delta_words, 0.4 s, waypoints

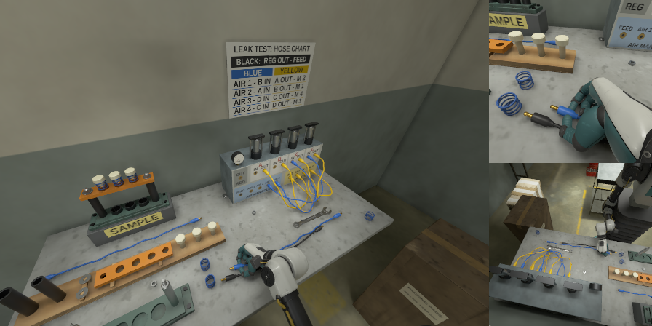R -15 661 316, -53 83 -16, -30 -1 95, 2, tips 21 33 107, 18 56 110, 7 44 67, -10 40 59, -21 40 54. Base. Head -22 33. Camera 1500, 0 56 83, 100 0 0

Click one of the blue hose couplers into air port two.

R left 1 up 3 tipright 1 close 2t501524482i508470475m500500496r500501497l500501497 B500500500
